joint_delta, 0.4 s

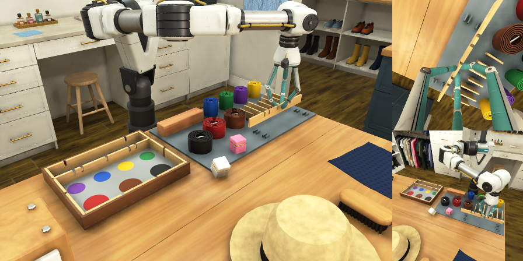R joints 102 15 -100 63 -79 87 63, 635 8 68, 0 0 -100, -96 27 0, 10, tips 0 -8 199, 12 6 199, -12 6 200. Torso joints 333. Base. Camera 937 -999 543, -47 73 -49, 84 54 -1

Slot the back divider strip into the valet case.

R534651510662503525512490t500513495i495489496m506489496 B500500500
